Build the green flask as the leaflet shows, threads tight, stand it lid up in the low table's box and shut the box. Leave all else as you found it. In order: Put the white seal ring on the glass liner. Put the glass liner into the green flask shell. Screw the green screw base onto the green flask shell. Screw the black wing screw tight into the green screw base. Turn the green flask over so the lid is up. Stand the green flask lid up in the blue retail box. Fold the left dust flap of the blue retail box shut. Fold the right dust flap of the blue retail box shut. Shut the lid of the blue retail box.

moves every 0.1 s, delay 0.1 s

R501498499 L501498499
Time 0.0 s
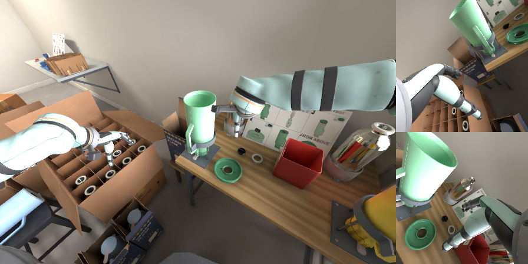C543 R530585340500600500530500596081t513490603i518589604m503590605e580520273 L428596323500600500470500404081t513510603i518411604m503411605e367562250 E518536

R501495498 L501495498e499493500
R500487498501500500500e494485496 L500487498e499479499
R500478497e491474494 L500479498501500500500e498466499
R500473497e491471493 L500474497e498461499
R501472498e491472494 L500472497e499461501
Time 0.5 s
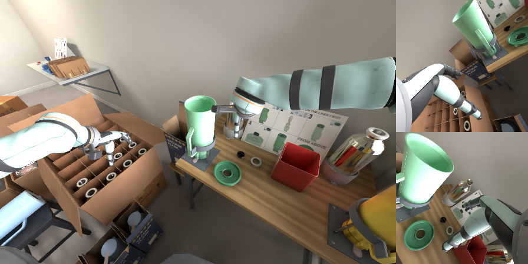C542 R531584343500600501530499595081t513490603i518589604m503590605e578517273 L429596326500600501470501405081t513510603i518411604m503411605e367557252 E518536

R501476499e492475495 L501474499e500464502
R501481500e492478496 L501479500e500467502
R502487500e493482498 L501486500e500472502
R502495500e495491500 L501494500e500484502
Re497498501 L501498499500500500500
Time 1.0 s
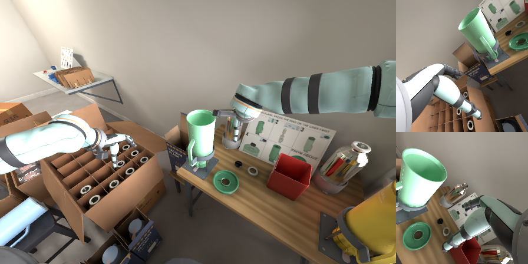C540 R533588349500600500530500595081t513490603i518589604m503590605e576518276 L430599331500600501470501405081t513510603i518411604m503411605e368554258 E518536

hold
R500497499500500500500
hold
R501497498
B505503499
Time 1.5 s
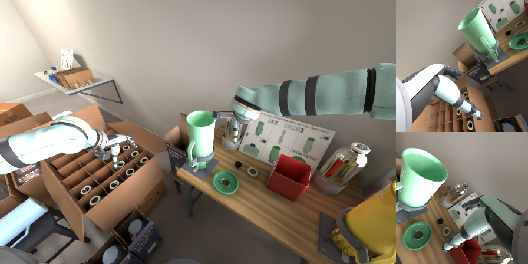C540 R533588348500600500530500595081t513490603i518589604m503590605e576518276 L430599331500600500470500405081t513510603i518411604m503411605e368554258 E518536

B514509498
L500499502 B524516496
L499501506499500500500 B533521494
L498502507 B540526493
B547530492
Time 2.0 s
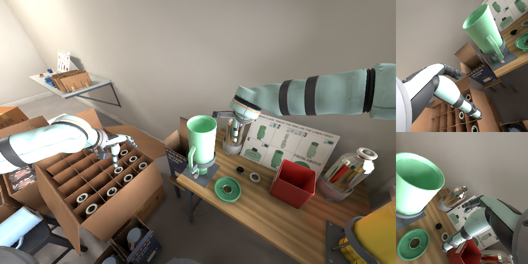C540 R532588349500600500530500595081t513490603i518589604m503590605e576518277 L430599332500600500470500405081t513510603i518411604m503411605e368553260 E518536

B551533491
B553535491
B554535491
B553533491
B549531492
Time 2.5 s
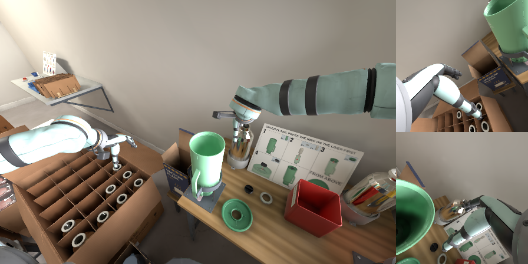C540 R533588348500600500530500595081t513490603i518589604m503590605e577518276 L431599331500600500470500405081t513510603i518411604m503411605e369553258 E518536

B543528493
B537524494
B529519495
B519513496
B509506498
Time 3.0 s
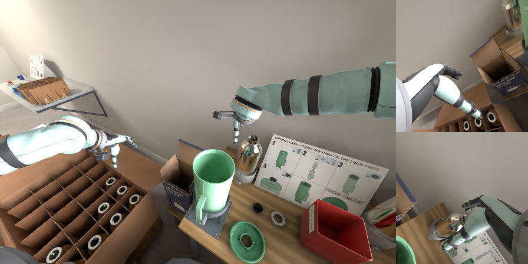C540 R533588347500600500530500595081t513490603i518589604m503590605e578517273 L431599330500600500470500405081t513510603i518411604m503411605e369553254 E518536

hold
hold
hold
hold
hold
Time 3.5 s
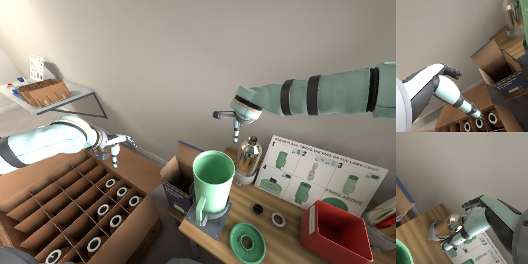C540 R532587349500600500530500595081t513490603i518589604m503590605e576518277 L430598331500600500470500405081t513510603i518411604m503411605e368553259 E518536

hold
hold
hold
hold
hold
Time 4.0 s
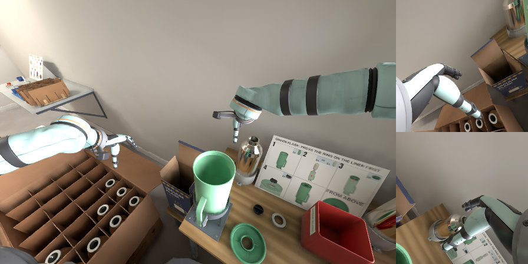C540 R533587348500600500530500595081t513490603i518589604m503590605e576518276 L430599331500600500470500405081t513510603i518411604m503411605e368553258 E518536

E488506
E465517
E441529
E432533
E446527
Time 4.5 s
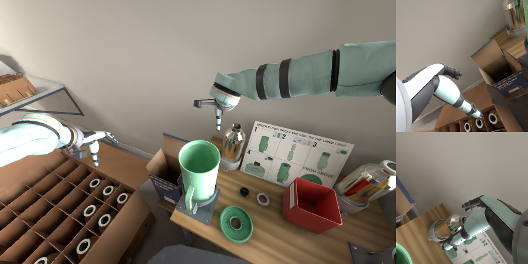C546 R507585354500600500510500599081t513490603i518589604m503590605e564515291 L410596316500600500490500401081t513510603i518411604m503411605e364551232 E506542

hold
hold
hold
hold
hold
hold
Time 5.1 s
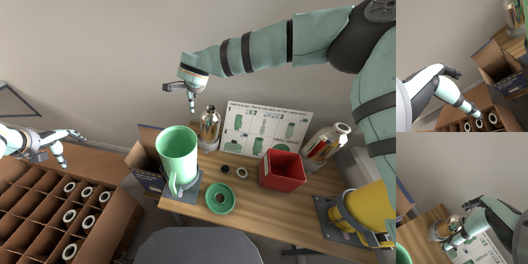C549 R493583354500600500499500600081t513490603i518589604m503590605e556514299 L401595307500600500501500400081t513510603i518411604m503411605e364549219 E500545

hold
Lt500501500i500498500
Lt500507497i500492496m500495498
Lt500513493i500486493m500489494
Lt499517489i500482487m500482488
Lt499514489i500485489m500487490
Lt499509492i500491492m500491493
Li500495495m500494495
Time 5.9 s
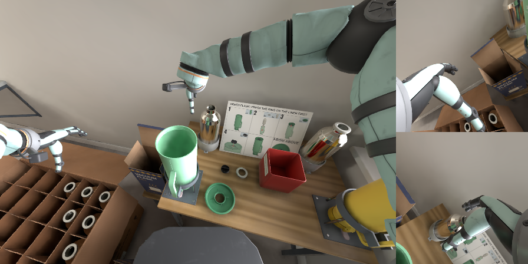C549 R493583354500600500499500600081t513490603i518589604m503590605e556514299 L401595307500600500501500400081t512528592i518393593m503394595e364549219 E500545

Lt501502498
hold
Rt500499500i500502500 Lt501501499
Rt500493497i500508496m500505498
Rt499487493i500515491m500512493
Rt500483489i500518489m500517489
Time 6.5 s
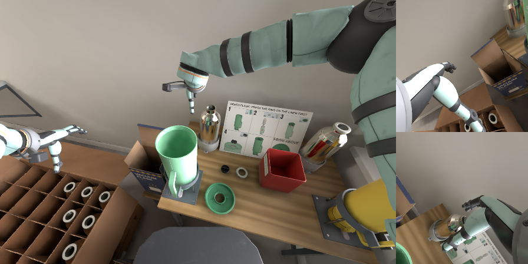C549 R493583354500600500499500600081t512486602i518592603m503592604e556514299 L401595307500600500501500400081t513531589i518390590m503389591e364549219 E500545

Rt499485489i500516488m500516488
Rt499491491i500509492m500511491
Ri500506493
Ri500503496
Rt502499500i500500499m500500501
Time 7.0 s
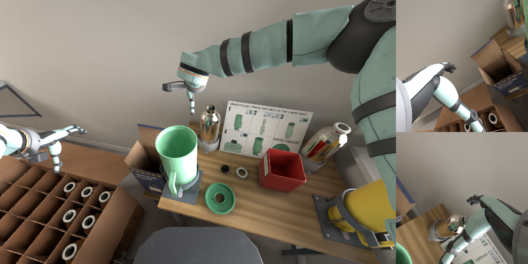C549 R493583354500600500499500600081t511470590i518608592m503610591e556514299 L401595307500600500501500400081t513531589i518390590m503389591e364549219 E500545

R505497498t502505505i500491507m500493505
R512495496500499500500t501510509i500489509m500488509
R522491493500498500500t500511508i500489508m500487509
R533487491500497500500t500508506i500487508m500488508
R540484489500497500500t500505503i500487507m500488507
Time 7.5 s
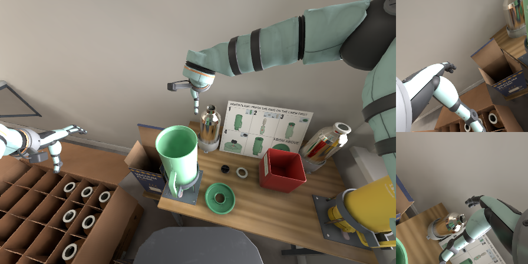C549 R498582353500600500498500600081t513477596i518600598m503601599e562512298 L401595307500600500501500400081t513531589i518390590m503389591e364549219 E500545

R544483487500497500500t500504502i500488506m500488505
R544483487499497500500t500505502i500488503m500488502
R541483489499496500500t500506503i500490501m500490500
R533486491t500508504i500495500m500495500
R523490493499498499500t500509503i500498499m500497500
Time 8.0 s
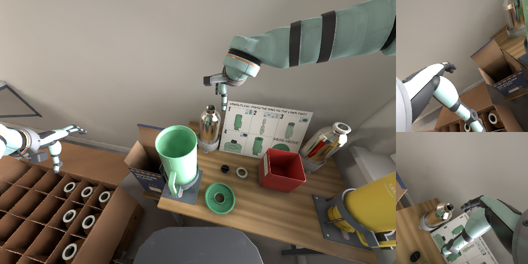C549 R521573347499600501491499600081t513486602i518580605m503582605e587505287 L400595307500600500501500400081t513531589i518390590m503389591e363549219 E500545

R513494496t500511502
R506497498t500504501i500496501m500497500
Rt500517503i500489501m500493500
R501499499t500504501i500499501m500499500
Rt500502499i500504499m500502500
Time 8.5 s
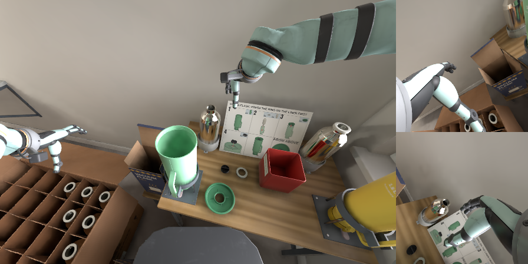C549 R526571346500600500489500599067t513497605i518576606m503578605e590505285 L400595307500600500501500400081t513531589i518390590m503389591e363549219 E500545

Rt500496498i500507499
Rt500497499m500502500
R502497498
hold
hold
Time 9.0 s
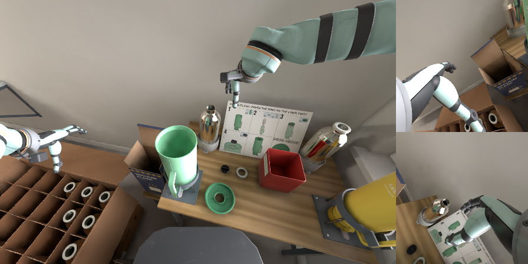C549 R526571346500600500490500599068t513499605i518579605m503580605e590505285 L400595307500600500501500400081t513531589i518390590m503389591e363549219 E500545

hold
R501499498500500501500
R498501497499501504500
R491503494496503509500e500503502
R483505491493505514500e500505504
R476506488490507520500e501508505
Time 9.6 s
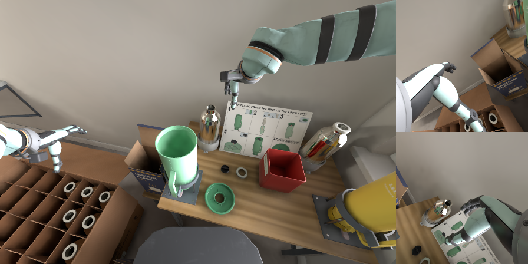C549 R523572344491599496492504600068t513499605i518579605m503580605e590506286 L400595307500600500501500400081t513531589i518390590m503389591e363549219 E500545

R469505485486510527500e502511506
R464503482482513533500e503514507
R460497481478516537500e504516507
R458490482472520541500e504519508
R458482485466525546500e504522509
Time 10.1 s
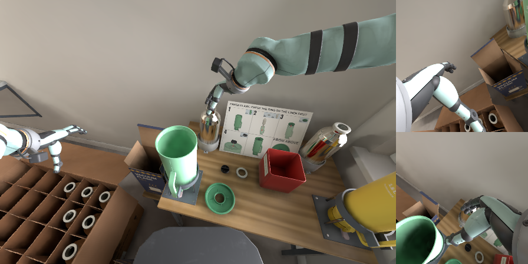C549 R504573336442578477505531595068t513499605i518579605m503580605e591511288 L400595307500600500501500400081t513531589i518390590m503389591e363549219 E500545

R462473492460528549500e506523508
R469467501454531551500
R481465512448533553500
R495466523443535555500
R510473534440536556500
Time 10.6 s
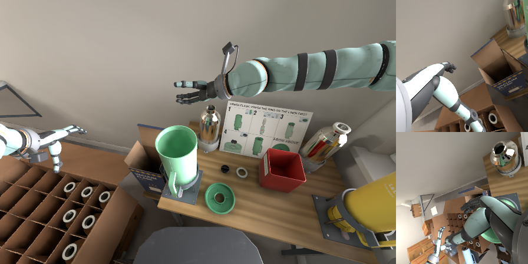C549 R484556335401485500486590541068t513499605i518579605m503580605e594524293 L400595307500600500501500400081t513531589i518390590m503389591e364549219 E500545

R524486542437536557500
R538502545436537558500e508535502
R549520542437538559500e507532500
R555537534440539559500e506534499
R558552523443541557500e507535497
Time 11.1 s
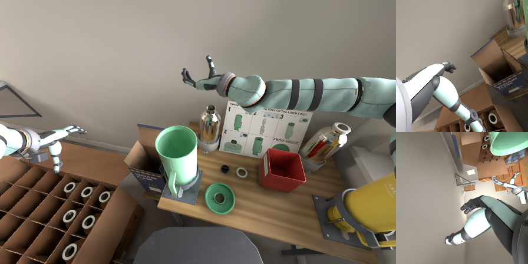C549 R500553361476472593408536488068t513499605i518579605m503580605e598541294 L400595307500600500501500400081t513531589i518390590m503389591e363549219 E500545

R557560510447543554500e507533495
R552555497454545551500e506529494
R546541488463545546500e505525494
R540531482471543540500e504522494
R535526478476541534500
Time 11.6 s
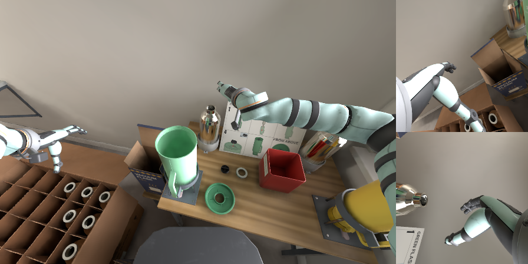C549 R531584365529568567434463566068t513499605i518579605m503580605e602557291 L400595307500600500501500400081t513531589i518390590m503389591e363549219 E500545

R532522476479540529500
R528519475482536524500
R525515476485533519500e503515494
R522511478487529514500e502514494
R519508480490524511500e501512495
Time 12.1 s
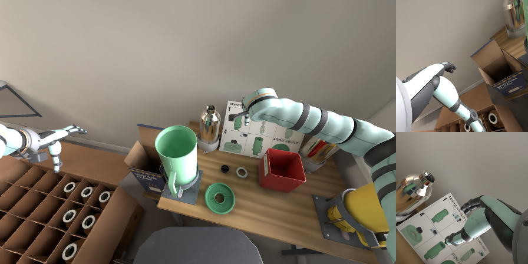C549 R548597350512598515518483597068t513499605i518579605m503580605e605568286 L400595307500600500501500400081t513531589i518390590m503389591e363549219 E500545

R516505483492520508500e501510495
R513504486494517506500e501508497
R510502489496513504500e500505498
R507501492497508502500e500505498
R504500495498505501500e500502499
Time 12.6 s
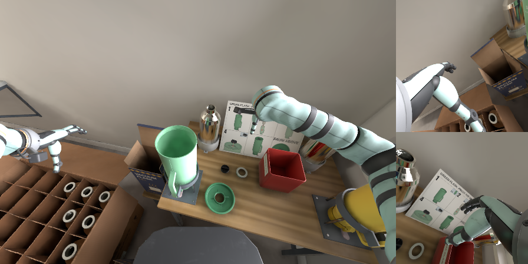C549 R554600342501600501549499587068t513499605i518579605m503580605e606572283 L400594307500600500501500400081t513531589i518390590m503389591e363549219 E500545

R502500497e500501500
hold
R501498499
hold
hold
R501504497
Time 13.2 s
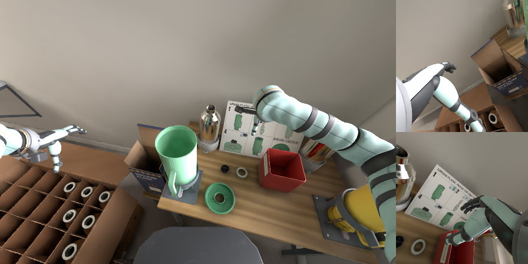C549 R555601341500600500552500586068t513499605i518579605m503580605e606572283 L400595307500600500501500400081t513531589i518390590m503389591e363549219 E500545

R502510495499500500500
R502521491498500499500
R503532488498500499500
R503542487498500500500
R504550487
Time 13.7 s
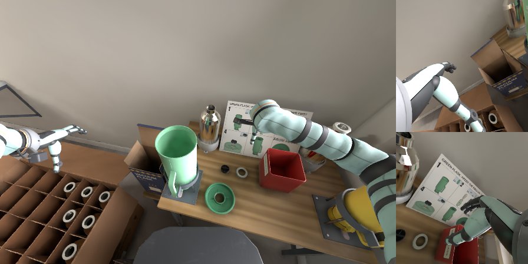C549 R556616337501600497552502586068t513499605i518579605m503580605e607579279 L400595307500600500501500400081t513531589i518390590m503389591e363549219 E500545

R504554487500499500500
R502555488501498500500
R502554490502499501500
R502552492503499502500
R502548494503498501500
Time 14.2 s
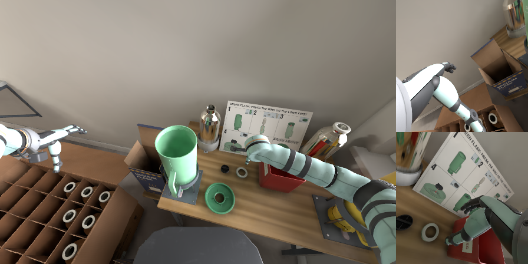C549 R557646332500600498550501587068t513499605i518579605m503580605e606593269 L400594307500600500501500400081t513531589i518390590m503389591e363549219 E500545

R501544496e494512493
R501537497502499501500e493509497
R500529498
R501520499
R501512500
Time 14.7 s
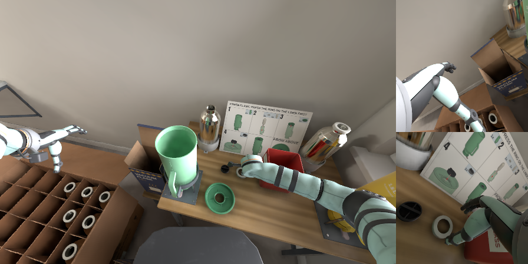C549 R557665331500600500548500587068t513499605i518579605m503580605e604598267 L400595307500600500501500400081t513531589i518390590m503389591e363549219 E500545

R500505499
R500501499
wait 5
R500498500
hold
hold
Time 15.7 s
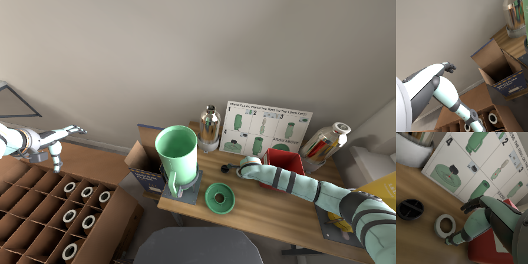C549 R557667331500600500548500587068t513499605i518579605m503580605e602599266 L400595307500600500501500400081t513531589i518390590m503389591e363549219 E500545

R501502499
R501506499
R501512500
R500516500
R500517499
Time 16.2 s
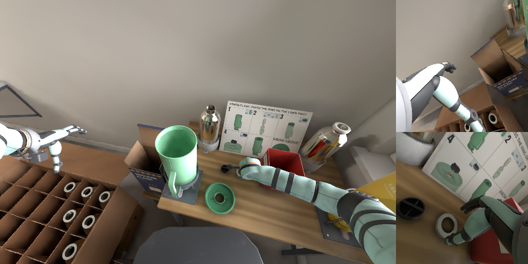C549 R557672331500600500548500587068t513499605i518579605m503580605e600601266 L400595307500600500501500400081t513531589i518390590m503389591e363549219 E500545

R500517499
R500514499
R501510499e496501503
R501506499
R501503499
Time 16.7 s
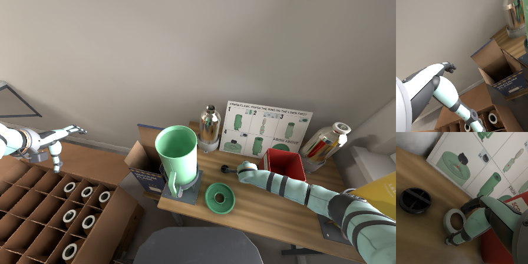C549 R557680331500600500548500587068t513499605i518579605m503580605e597603267 L400595307500600500501500400081t513531589i518390590m503389591e363549219 E500545

hold
R500500499
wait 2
Rt500502500i500496500m500497500
Rt500504500i500494500m500495500
Rt500504500i500494500
Rt500504500i500494500m500494501
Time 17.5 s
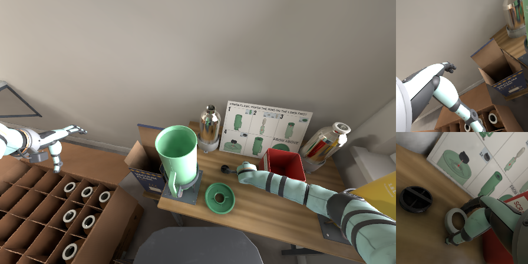C549 R557680331500600501549499587065t513500605i518576605m503579605e597603267 L400595307500600500501500400081t513531589i518390590m503389591e363549219 E500545

Rt500504500i500494500m500495501
Rt500505500i500494500m500495500
Rt500499500i500499500m500495500
Rt500499500m500495500
Rm500495500
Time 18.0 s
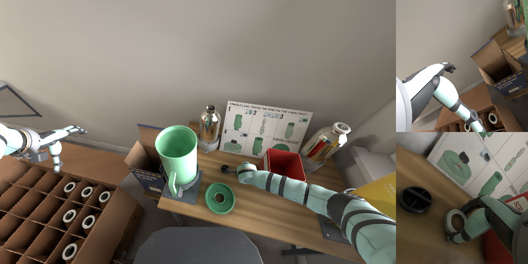C549 R557680331500600501548499587055t513504605i518569605m503574605e597603267 L400595307500600500501500400081t513531589i518390590m503389591e363549219 E500545

Rm500495500
hold
Rm500495500
Rm500495500
hold
Rm500498500
Rt500502500i500498500m500501500
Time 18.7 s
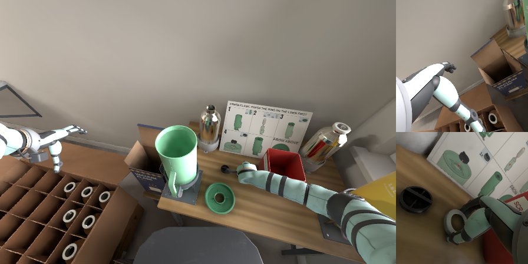C549 R557680331500600501548500587053t513503605i518570605m503568605e597603267 L400595307500600500501500400081t513531589i518390590m503389591e363549219 E500545

Rm500501500
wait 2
R501498500
R501495500m500499500
R501489500
R500484499t500502500i500499500
R499476501
R498468505i500499500
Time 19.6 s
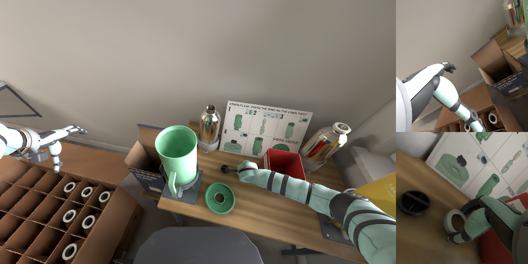C549 R557676331500600500548500587052t513504604i518569605m503568605e599602266 L400595307500600500501500400081t513531589i518390590m503389591e363549219 E500545

R496462509i500498500e505488510
R494457513m500499500e503486514
R491455516e499487516
R489453519t500502500e495487518
R488453520e492487520
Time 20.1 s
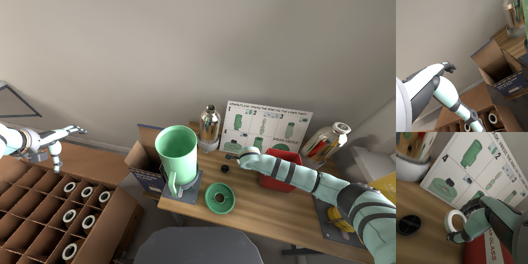C549 R553653338500600501548500588050t513505604i518568605m503567605e601594274 L400595307500600500501500400081t513531589i518390590m503389591e363549219 E500545

R486454521i500499500m500499500e489486522
R484455522
R484456522499499500500
R483458523i500498500
R480459525
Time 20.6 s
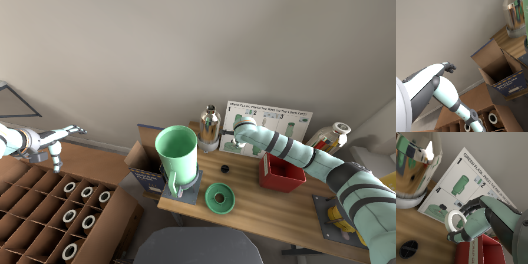C549 R546631349500600500548500588048t513506604i518567605m503566605e595588283 L400595307500600500501500400081t513531589i518390590m503389591e363549219 E500545

R478460526t500502500m500499500
R477462526
R476464527
R474465528
R472468528501499500500m500499500
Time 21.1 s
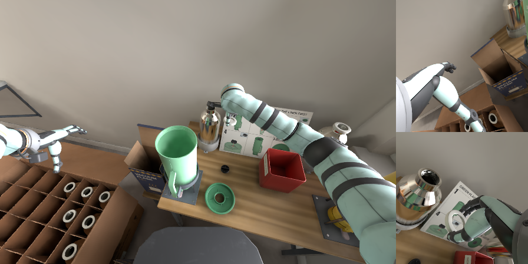C549 R533610364500600499548501588047t513507604i518566605m503566605e579578296 L400595307500600500501500400081t513531589i518390590m503389591e363549219 E500545

R472471528
R474475526i500499500
R477479522t500502500
R484485516
R491491509i500499500
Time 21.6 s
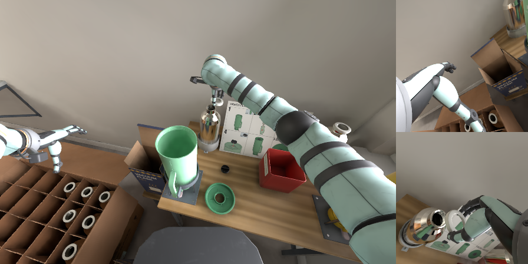C549 R517595380500600498547501588046t513507604i517566605m503565605e555562304 L401595307500600500501500400081t513531589i518390590m503389591e364549218 E500545

R497495504i500498500
Rm500499500
hold
Rt500502500
hold
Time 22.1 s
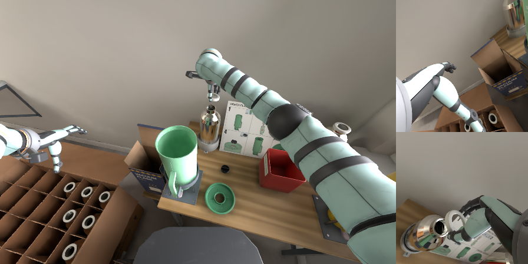C549 R515594382500600499547501588045t513508604i517565605m503564605e553560305 L401595307500600500501500400081t513531589i518390590m503389591e364549219 E500545

hold
Rm500499500
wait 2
R501503498i500498500
R500508499500500499500t500502500
R500514500501500498500
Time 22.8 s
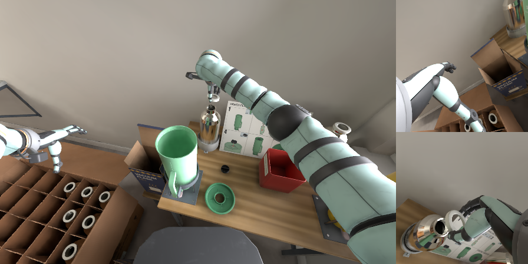C549 R515596382501600499547500588043t513508604i517564605m503563605e552561304 L401595307500600500501500400081t513531589i518390590m503389591e364549219 E500545

R500518500501500497500m500499500
R499519500501500497500
R500517500
R501513499
R501509498t500502500
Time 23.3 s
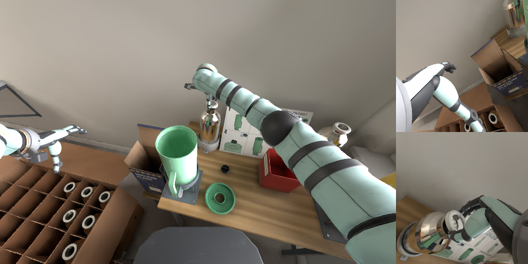C549 R515606383504600501547497588042t513509604i517564605m503563605e550565303 L401595307500600500501500400081t513531589i518390590m503389591e364549219 E500545

R501506498
R501505499
R501504499
R501504498
R501504498
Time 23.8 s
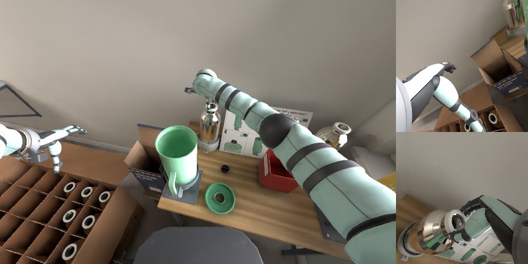C549 R514610383504600501547497588045t512507604i518565605m503564605e549567303 L401595307500600500501500400081t513531589i518390590m503389591e364549219 E500545

R501502499
hold
hold
Rt501504500i500498500m500498500
Rt500502500i500499500m500499500
